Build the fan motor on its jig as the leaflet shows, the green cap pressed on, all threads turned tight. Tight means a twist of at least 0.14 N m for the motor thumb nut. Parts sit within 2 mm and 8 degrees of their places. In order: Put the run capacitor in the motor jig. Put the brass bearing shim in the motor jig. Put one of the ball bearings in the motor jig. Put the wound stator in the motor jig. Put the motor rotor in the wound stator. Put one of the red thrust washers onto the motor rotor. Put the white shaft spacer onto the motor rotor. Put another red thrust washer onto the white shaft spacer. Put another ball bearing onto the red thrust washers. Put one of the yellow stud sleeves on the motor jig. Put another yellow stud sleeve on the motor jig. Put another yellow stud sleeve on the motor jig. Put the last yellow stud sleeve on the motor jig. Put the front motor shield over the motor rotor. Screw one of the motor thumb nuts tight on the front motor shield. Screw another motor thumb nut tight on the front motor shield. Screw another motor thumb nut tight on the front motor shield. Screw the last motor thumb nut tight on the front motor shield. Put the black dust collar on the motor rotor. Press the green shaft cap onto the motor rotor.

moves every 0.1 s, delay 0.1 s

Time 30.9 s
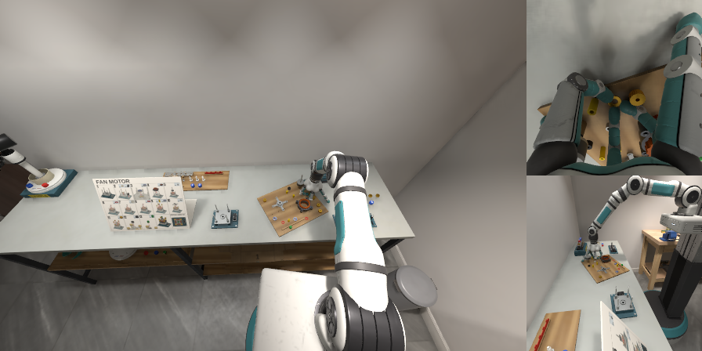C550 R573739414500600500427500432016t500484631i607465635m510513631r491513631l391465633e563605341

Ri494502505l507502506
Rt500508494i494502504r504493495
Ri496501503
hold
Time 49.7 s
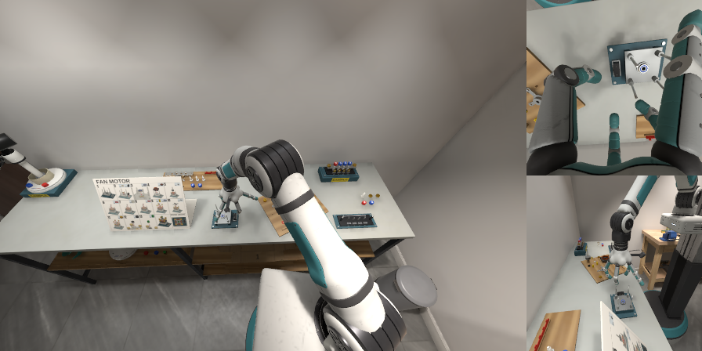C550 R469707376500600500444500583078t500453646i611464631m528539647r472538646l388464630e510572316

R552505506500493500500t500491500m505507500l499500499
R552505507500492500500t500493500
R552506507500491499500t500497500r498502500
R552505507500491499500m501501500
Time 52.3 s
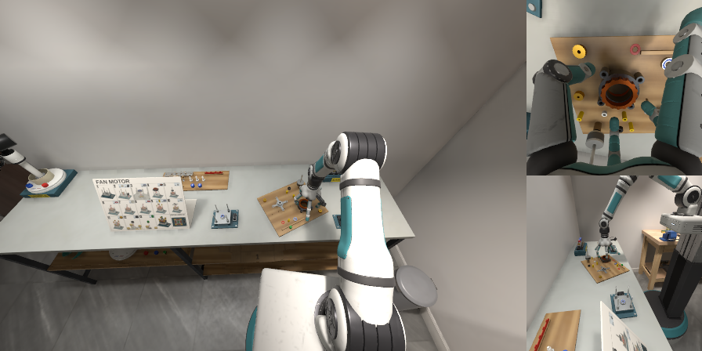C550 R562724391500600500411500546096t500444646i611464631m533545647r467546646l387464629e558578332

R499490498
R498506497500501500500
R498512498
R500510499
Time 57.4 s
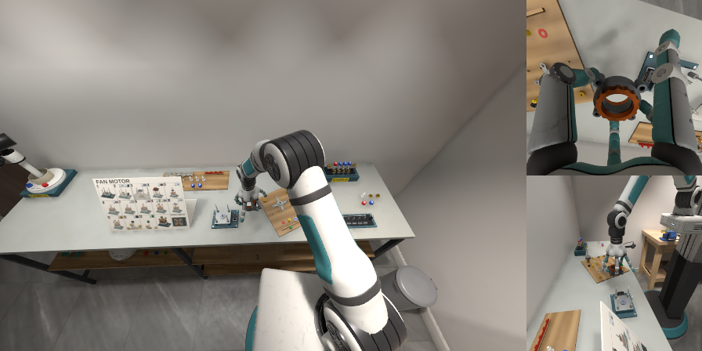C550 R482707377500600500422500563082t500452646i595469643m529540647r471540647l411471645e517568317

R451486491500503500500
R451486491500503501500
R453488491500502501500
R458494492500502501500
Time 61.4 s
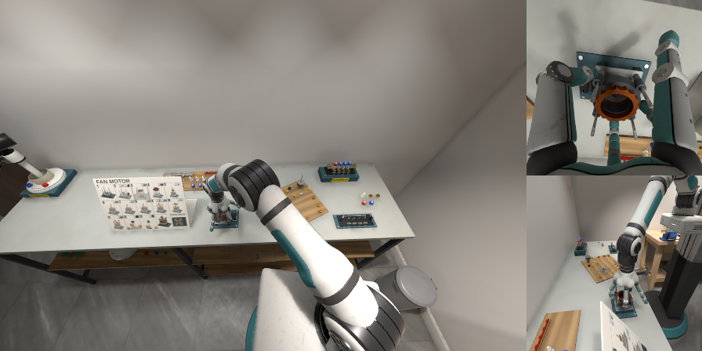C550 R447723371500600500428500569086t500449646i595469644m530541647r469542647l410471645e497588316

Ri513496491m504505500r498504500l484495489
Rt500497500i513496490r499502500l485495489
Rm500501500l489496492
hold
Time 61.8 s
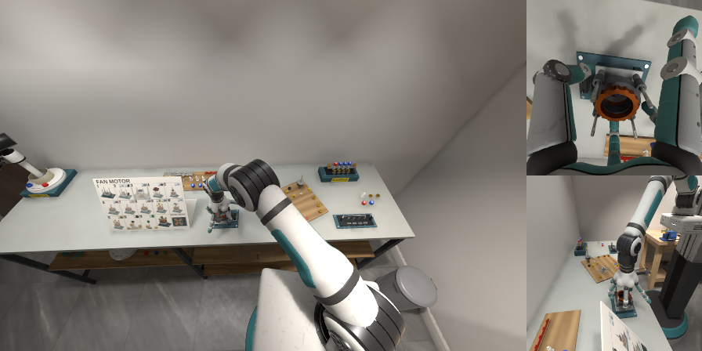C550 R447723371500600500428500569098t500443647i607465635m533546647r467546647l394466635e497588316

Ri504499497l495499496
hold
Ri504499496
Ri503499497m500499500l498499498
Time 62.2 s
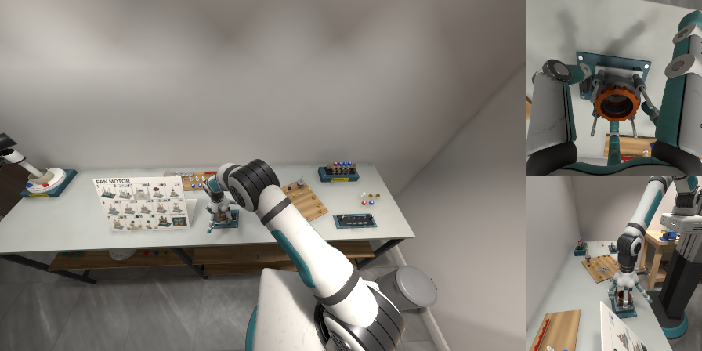C550 R447723371500600500428500569097t500443646i610464632m533546647r467546647l389464631e497588316

hold
R501489499t500504500m498497500r502497500
R501472499t500507500m496494500r504494500l499500499
R507460502t500510500m494492500r506492500
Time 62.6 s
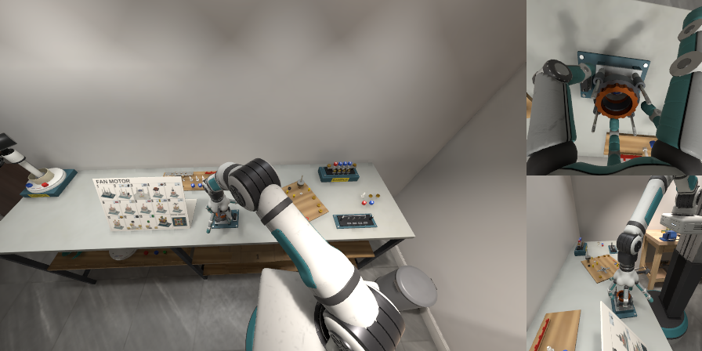C550 R447719371500600500428500569094t500445646i612464629m532545647r468545647l387463629e497587316

R518457507t500511499m494491499r507491498
R531465514500501500500t500511495m493490495r507490494
R542479520500502500500t500511491m493490490r507490490
R549491523500503499500t500511489m494491489r506491489
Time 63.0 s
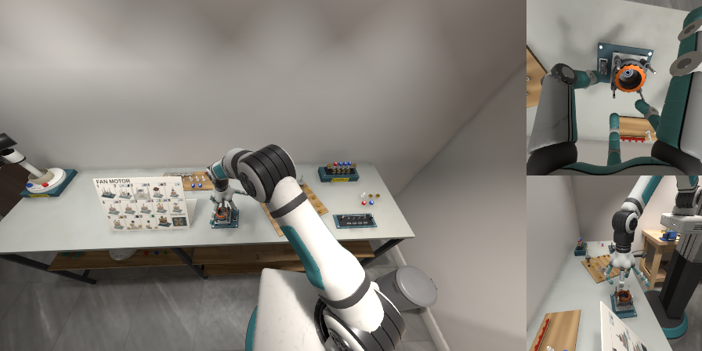C550 R457704376499600501429499570067t500458644i613464629m525534644r476534643l387464629e504575314

R550496524500503499500t500510491m494492490r506492491
R550498523500503500500t500510495m494492495r506492495
R550498523500504500500m494491498r506491498
R551497523500505500500t500504499m494492499r506492499
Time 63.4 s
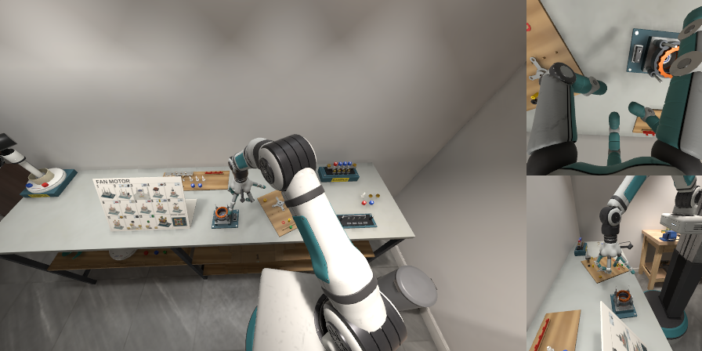C550 R478703387500600500432499573042t500471633i613464629m517524633r483524633l387464629e514572319

R551497524500505500500t500502499m496495499r503495499
R550497524500504499500t500503499m497496499r503496499
R550497524500504499500t500504500r502497500
R550497523500505500500t500504500
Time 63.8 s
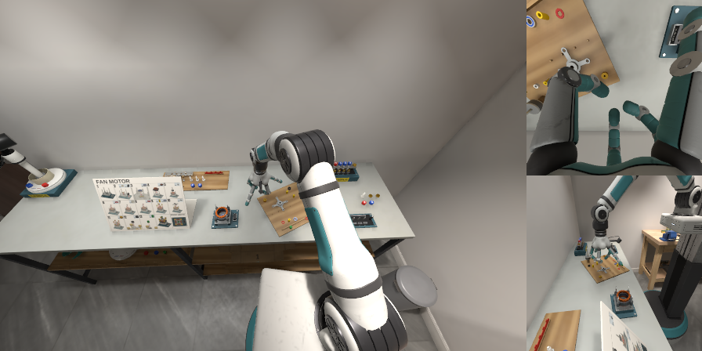C550 R499702398500600500437500578029t500475632i613464629m512517632r488517632l387464629e525572324

R550497523500505500500t500501500r500501500
R550497524501505500500t500503498i499500501m498498498r502498498l502500502
R550497524501505499500t500501500i500500499m500499500r501500500l500499500
R551497523500504499500i500499500r500499500
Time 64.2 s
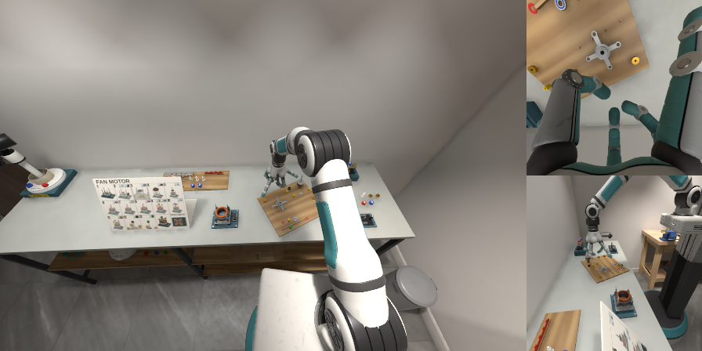C550 R521701409499600500443499582024t500478632i612464630m511515632r489516632l387464629e536574329

R550497523500504500500t500503498i498501502m498497498r502497498l501501501
R550497524500504500500t500508495i495502504m495494496r504494495l505502504
R550497524500503500500t500502501i500501500m500501501r500501501l500500499
R548500522501503500500t500501500i500500499m499500500r500499500l500500499
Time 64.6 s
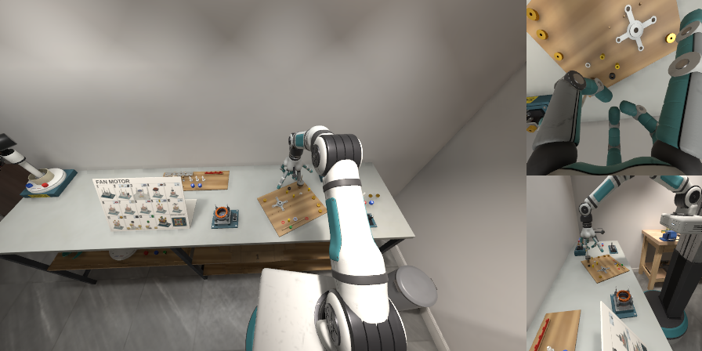C550 R542700419500600499448500585014t500484629i609465632m509512630r491512629l390464632e546580333

R543504519501503499500t500497503i504498497m503504503r497504503l496499497
R530509513t500498502l498500499
R514512506l499500499
R504510500
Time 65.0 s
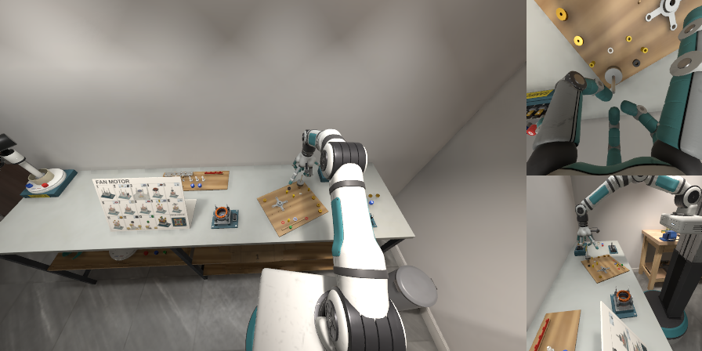C550 R558703427500600500451500587021t500481632i613463629m511515632r489515632l387464629e554590337

R501504499
hold
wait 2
Rl500500501
hold
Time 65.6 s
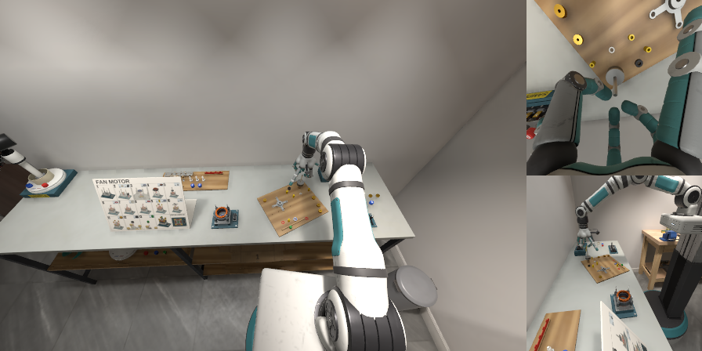C550 R558705427500600500451500587022t500481633i613463629m511515632r489515632l388464629e555592338

Rl500499500
Rl501500500
hold
Rl498499498
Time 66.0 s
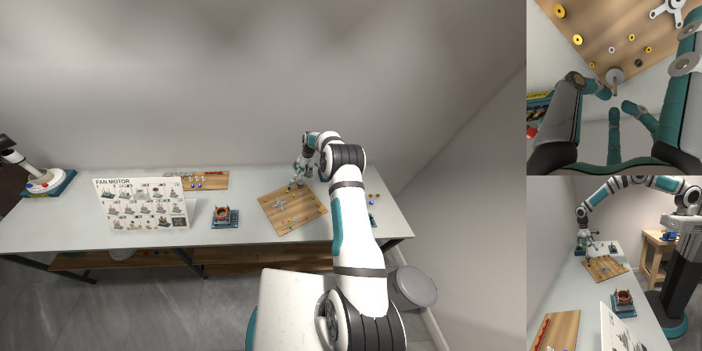C550 R558705427500600500451500587022t500481633i613463629m511515632r489515632l388464630e555592338

R501501498l498499498
R500509498
R499519497l497499497
R500523498
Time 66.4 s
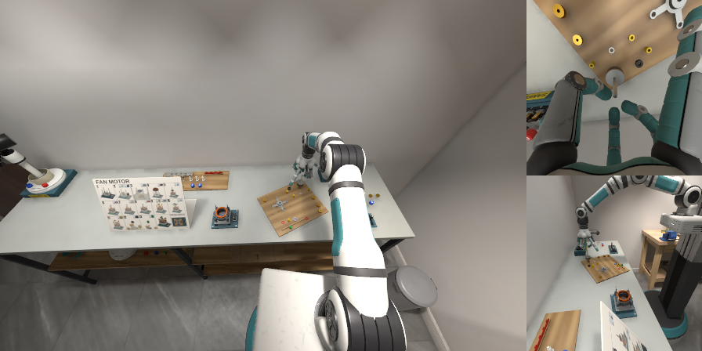C550 R558707427500600500451500587022t500481633i613463629m511515632r489515632l390464631e555593339

R501522499
R501517499
R501510498
R501503498
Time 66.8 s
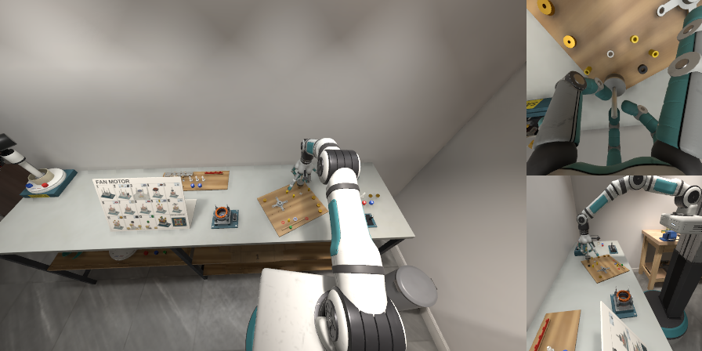C550 R558717427500600500451500587022t500481633i613463629m511515632r489515632l388463630e555599340

hold
R501499499
Rl498500498
Rt500502499m499499500r501499500l499500499
Rt500505499m497496500r503496500
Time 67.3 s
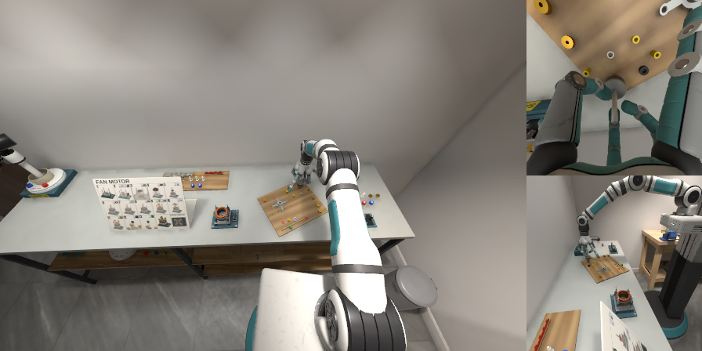C550 R558718427500600500451500587022t500481633i613463629m511515632r489515632l389464630e555600340

R500500499t500505500
Rt500505500m497496500r503496500
Rt500504500m497496500r503496500
Rt500505500m497496500r503496500
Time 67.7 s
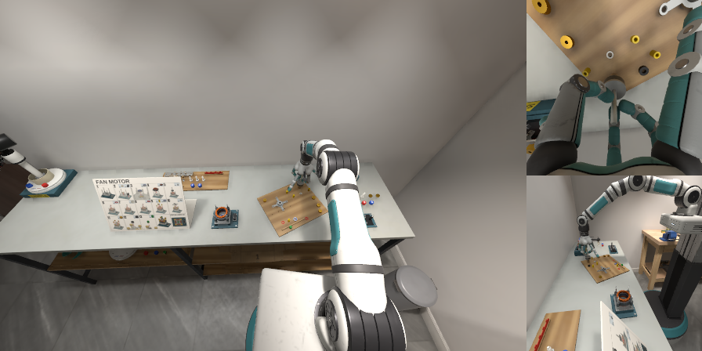C550 R558718427500600500451500587012t500487632i613463629m508511633r492512632l389464631e554600341

Rt500505500m497496500r503496500
Rt500505500m497496500r503496500
Rt500500499m499499499r501500499
Rt500504496i499501501m497496496r502497496l499500499
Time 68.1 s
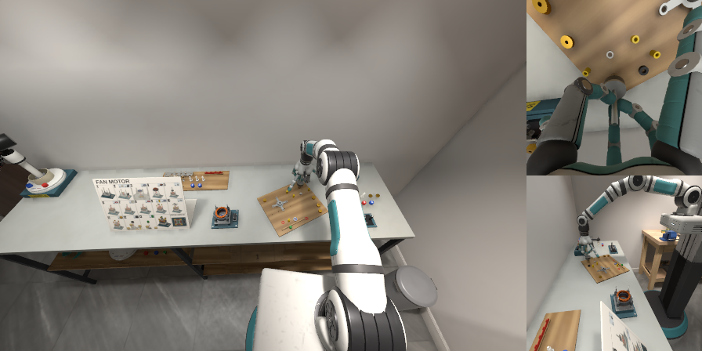C550 R558718427500600500451500587004t500490634i613463629m506509634r494508634l389464631e554600341

Rt500507493i496502504m495494493r504494494l502501502
Rt500510492i494502505m494492492r506492493l505502504
Ri494502505r505493494l507502505
R501497498i494502505l507502505
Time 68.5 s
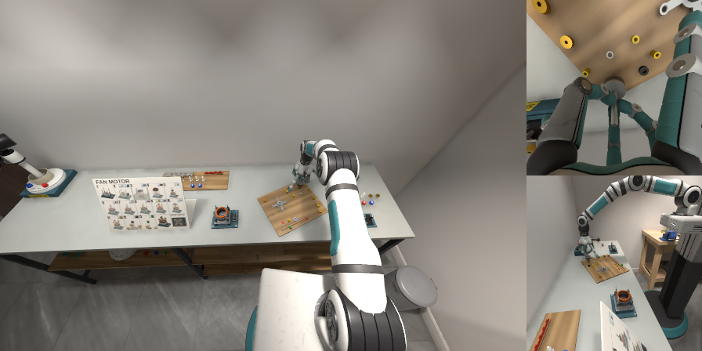C550 R558718427500600500451500587003t500491632i608465633m506508632r494508632l393465635e554600341

R501494499i494502505l506502504
R501489499i494502505l506502504
R501483499i494502504l506502504
R501479498l507502504
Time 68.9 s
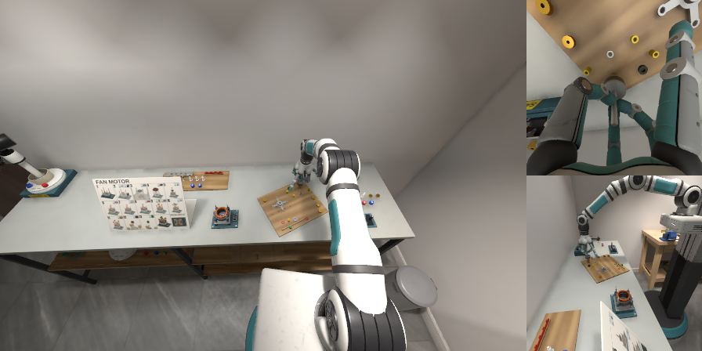C550 R558716427500600500451500587003t500491632i602467638m506508632r494508632l401468640e554599340

R498476497l507502504
R484475491i496501502
R469478483i495502503l505502502
R457484478
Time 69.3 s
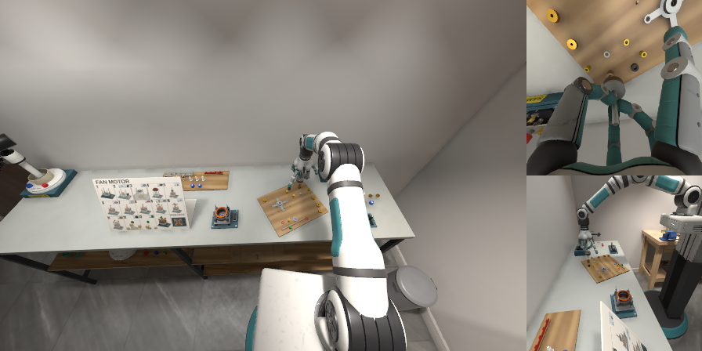C550 R553707424500600500451500587003t500491632i597468641m506508632r494508632l407470644e553591338

R453491476i495501503m495492493l503501501
R451494475
R452494475
R452493475
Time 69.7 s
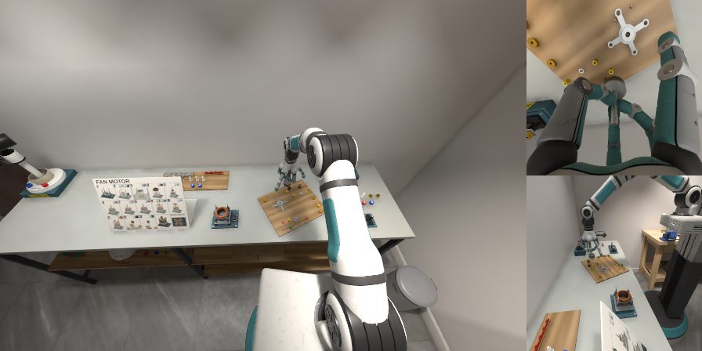C550 R532703414501600500451500587003t500491632i592470644m506508632r494508632l411471645e543580333

R452494475
R451494475
R451494475
R452494475
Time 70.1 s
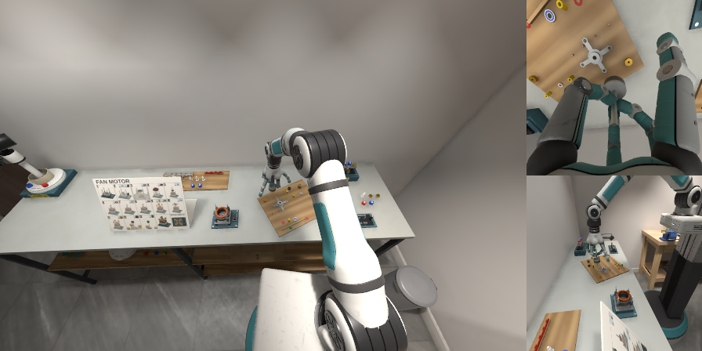C550 R511701404501600500451500587003t500491632i591470645m506508632r494508632l411471645e533574328

R452493475
R452493475
R452494475
R452494475
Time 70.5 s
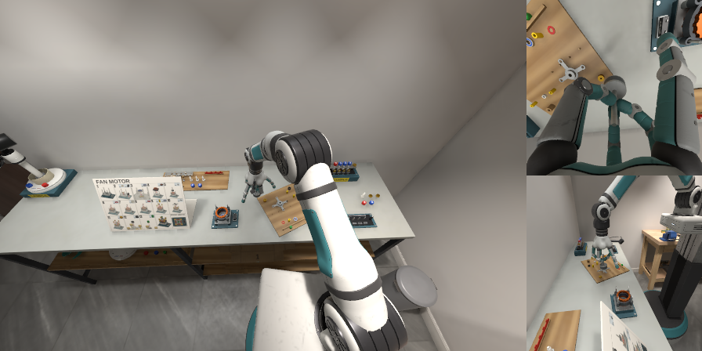C550 R489699393501600500451500587003t500491632i591470645m506508632r494508632l411471645e523571322

R452494475
R452494475
R451494475
R451494475
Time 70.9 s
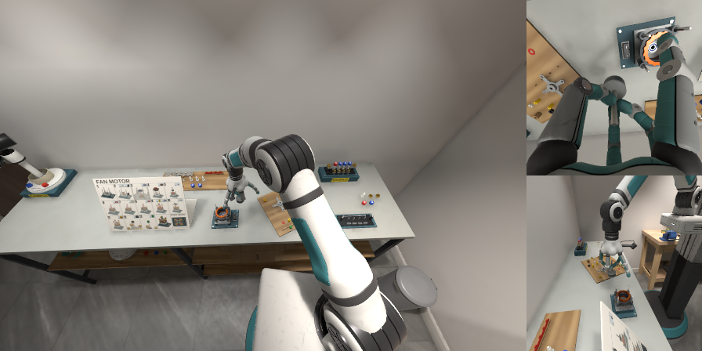C550 R468698383501600500451500587003t500491632i591470645m506508632r494508632l411471645e513570317

R453496476
R460506479
R470516484
R484519491
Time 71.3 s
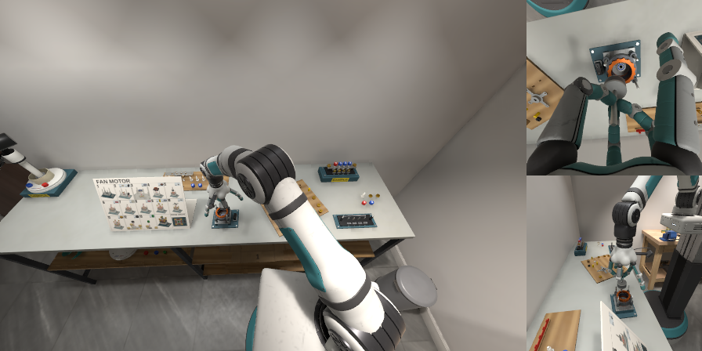C550 R448701373501600500451500587003t500491632i591470645m506508632r494508632l411471645e501575312

R495514496
R501506498
hold
R501498499
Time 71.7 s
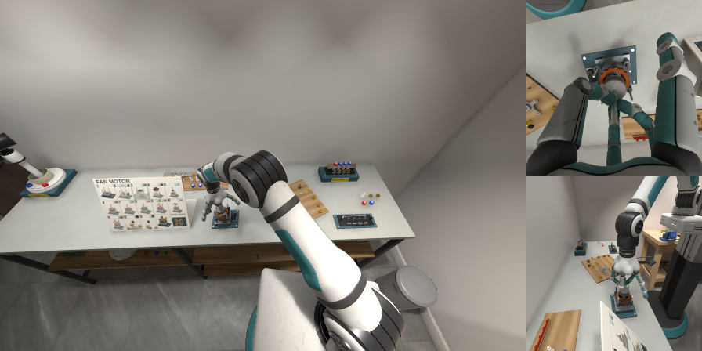C550 R446705372501600500451500587003t500491632i591470645m506508632r494508632l411471645e500578312

hold
hold
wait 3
R501501499
R501504500500500501500
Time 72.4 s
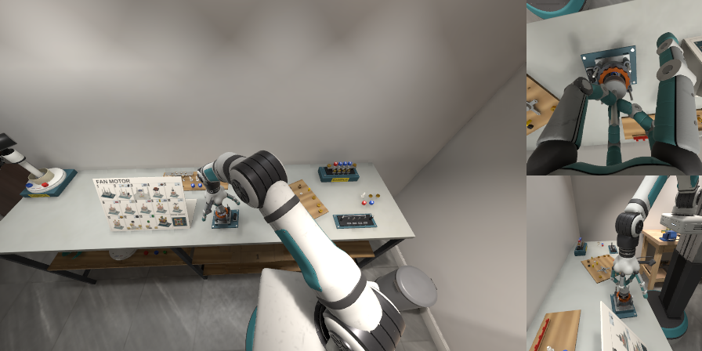C550 R446705372500600500451500587003t500491632i591470645m506508632r494508632l411471645e500578313

R501505500
R501504499
R501504498
R501505498
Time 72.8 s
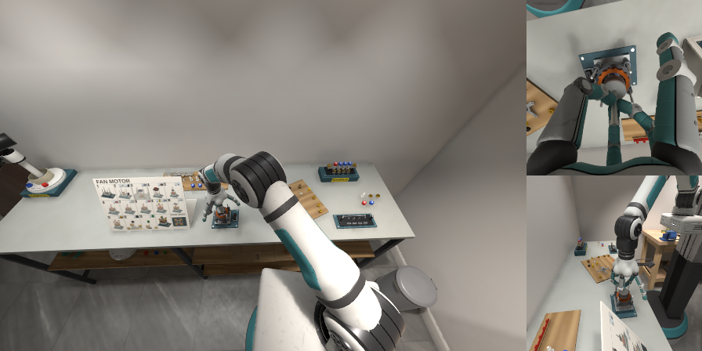C550 R446708372500600500451500587003t500491632i591470645m506508632r494508632l411471645e499580313

R501507499
R501509499
R501511499
R501510499
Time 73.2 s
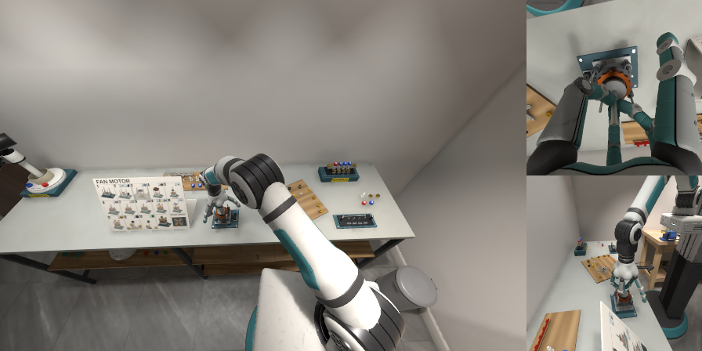C550 R446712372500600500451500587003t500491632i591470645m506508632r494508632l411471645e499582314

R501507499
R501503499
hold
R501498499
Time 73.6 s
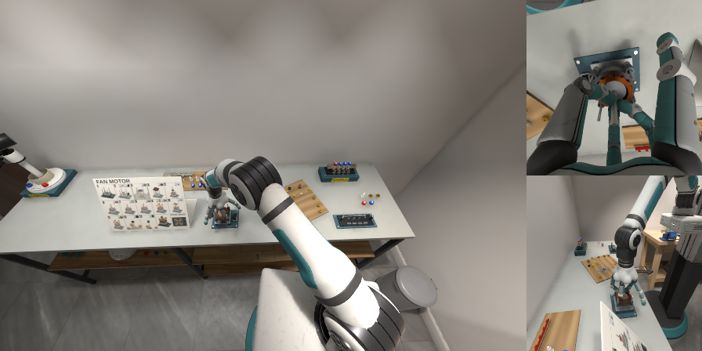C550 R446716372500600500451500587003t500491632i591470645m506508632r494508632l411471645e498585315

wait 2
R501499499t500505497m498496497r502497498
Rt500500499m500499500r500499500
Rt500499500m500501500r500501500
Rm500501500r499501500
R501499498t500499499m500501499
Ri501500499m501501499r499501499l498499499
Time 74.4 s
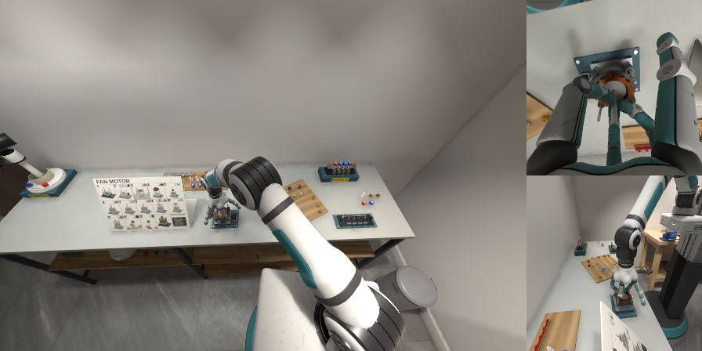C550 R446716372500600500451500587006t500489632i591470645m507509633r493509633l411471645e498585315

Rt500495499i503499499m503504499r497504499l497499499
Rt500494500i512496493m504505499r496506499l487496493
Rt500495501i512496492m503504500r497504501l484495490
Ri509497493r499502501l485495490
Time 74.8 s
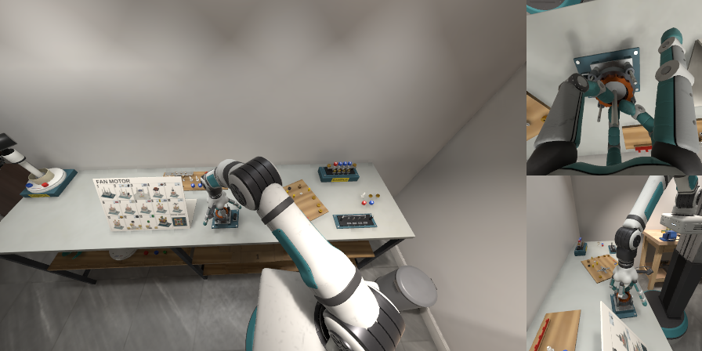C550 R446716372500600500451500587016t500484632i598468641m509513632r490513631l404469642e498585315

Ri511497490l488496491
Ri512496490l492497493
Rl495498495
Rl497499497
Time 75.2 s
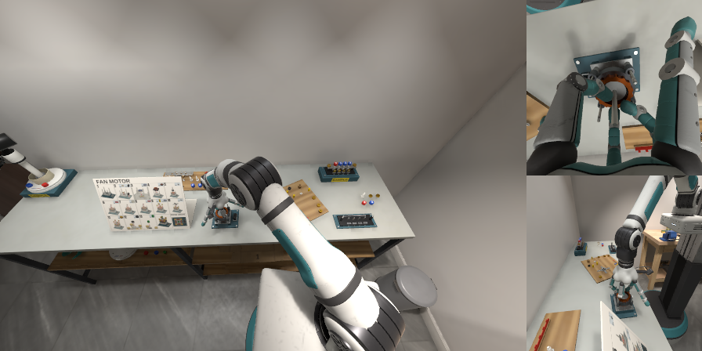C550 R446716372500600500451500587018t500483632i607465634m510514632r490514632l390464631e498585315

hold
R501489499t500496500i501500499m502503500r498503500
R501473499r497504500
R508462499t500496500
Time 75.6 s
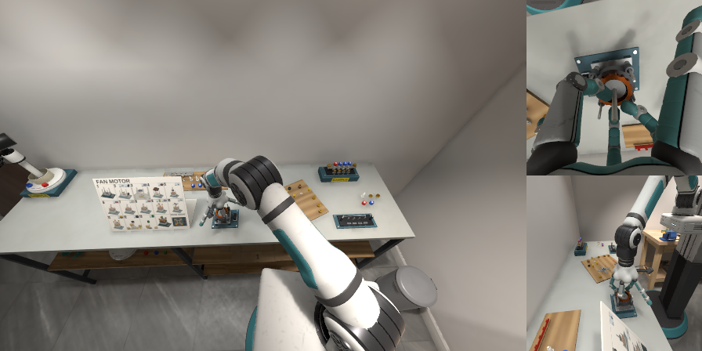C550 R446713372500600500451500587021t500481633i612463630m511515632r489515632l388463629e498584315

R520461498
R534472499500503500500
R546491499500506500500
R552505499500508499500
